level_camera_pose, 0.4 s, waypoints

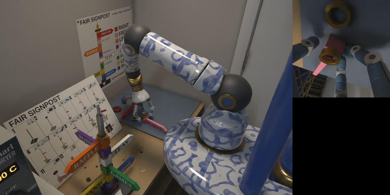R 3 681 874, 27 94 -22, 63 0 78, 33, tips 0 -50 147, 11 6 147, -10 6 147. Base. Camera 715, 0 54 84, 100 -1 0
R501670469527594478563500578033t500500500i500500500m500500500 B500500500

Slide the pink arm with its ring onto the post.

R501671468527594479563500578028t500510500
